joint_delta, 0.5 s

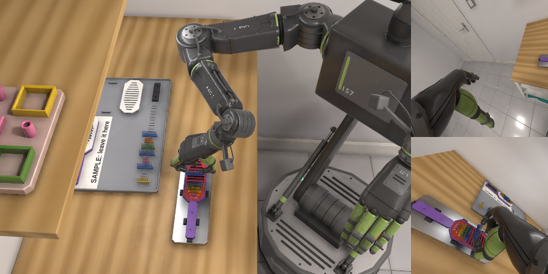R joints 82 43 -87 113 50 -107 114, 485 -226 66, 0 0 -100, 64 -77 0, 23, tips 16 20 106, 16 73 108, 6 43 69, -10 41 61, -21 40 56. L joints 117 48 -76 105 86 -99 56, 464 202 351, 0 0 -100, -100 0 0, 96, tips 15 12 123, 21 -106 124, 4 -106 125, -13 -107 122, -28 -104 102. Torso joints 340. Base. Camera 938 279 1087, -43 -44 -79, -70 71 -1

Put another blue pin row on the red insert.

R494495485494491514510499t500500500i500499500m500500500r500500500l500500500 L497503499505498503502500 T503 B500500500
